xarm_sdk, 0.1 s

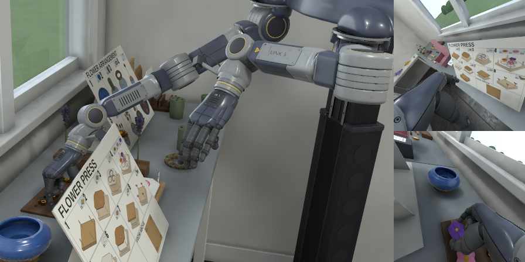R 703 -43 29, -8 26 -96, 96 29 0, 28, tips 15 17 124, 15 77 126, 6 43 73, -10 40 65, -21 39 59. L 451 212 266, 1 -1 -100, -84 -54 0, 96, tips 15 12 123, 21 -106 124, 4 -106 125, -13 -107 122, -28 -104 102. Base. Camera 879 1170 730, -37 -85 -37, -93 36 9
right.set_servo_cartesian([703.0, -43.0, 29.0, -179.9, -16.0, 106.6])
right.set_gripper_position(252)
right.move_thumb(15.3, 16.6, 124.4)
right.move_index(15.1, 76.7, 125.6)
right.move_middle(6.1, 43.5, 72.7)
right.move_ring(-10.1, 40.1, 64.8)
right.move_little(-21.3, 39.1, 58.5)
left.set_servo_cartesian([450.6, 211.6, 265.7, -179.9, -0.8, -57.3])
left.set_gripper_position(850)
left.move_thumb(15.0, 12.0, 123.1)
left.move_index(21.1, -105.6, 124.2)
left.move_middle(4.0, -106.2, 125.3)
left.move_ring(-12.6, -106.9, 121.5)
left.move_little(-28.2, -104.4, 102.2)
base.move(0.0, 0.0, 0.0)

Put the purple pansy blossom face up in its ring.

right.set_servo_cartesian([702.8, -42.8, 28.8, -179.9, -16.0, 106.6])
right.set_gripper_position(227)
right.move_thumb(15.4, 18.4, 124.4)
right.move_index(15.8, 73.7, 125.5)
right.move_middle(6.1, 43.4, 71.5)
right.move_ring(-10.2, 41.0, 63.8)
right.move_little(-21.1, 39.8, 57.5)
left.set_servo_cartesian([450.4, 211.5, 265.5, -179.8, -0.8, -57.3])
base.move(-0.3, -0.1, 0.0)
